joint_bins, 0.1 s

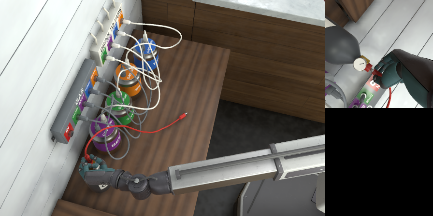R joints -40 82 303 -81 -31 -3, 865 501 1035, 86 -48 -17, 47 88 -11, 12, tips 14 35 122, 24 63 123, 6 61 123, -8 29 64, -17 31 57. Torso joints 709. Base. Camera 423 724 2155, 26 -42 -87, -85 -53 0

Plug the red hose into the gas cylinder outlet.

128 128 128 128 128 128 0 128 130 127 128 126 127 127 127 128 128 128 128 128 128 128 128 128 128 128
